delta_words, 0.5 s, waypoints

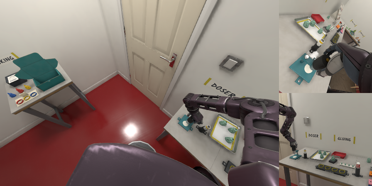R 375 649 207, 0 100 0, 76 0 -65, 54, tips 12 6 105, 20 73 106, 5 73 105, -8 33 55, -18 33 50. Base. Camera 785, 0 84 55, 100 0 0

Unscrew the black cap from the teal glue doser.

R left 1 down 1 near 1 ccw 1 close 15t500507500i500493500m500490500r500500500l500500500 B500500500
